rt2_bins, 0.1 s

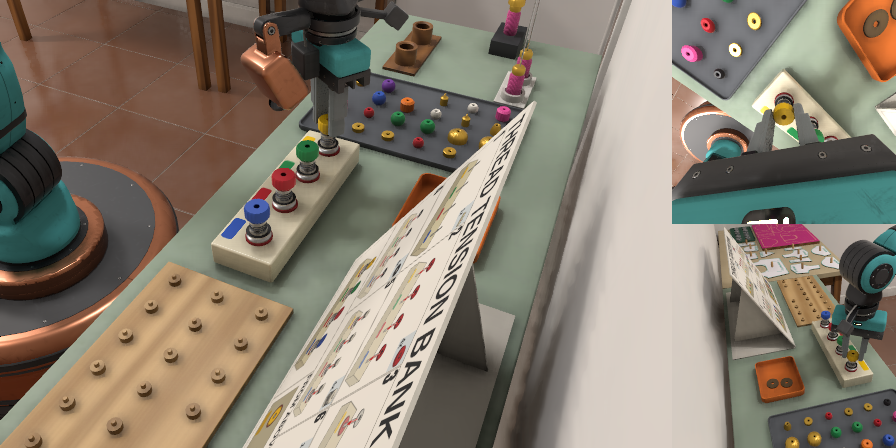R 596 271 83, 0 0 -100, 97 -23 0, 28. Camera 1079 -226 536, -50 54 -68, 72 70 2

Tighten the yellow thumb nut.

0 128 128 128 128 128 128 204
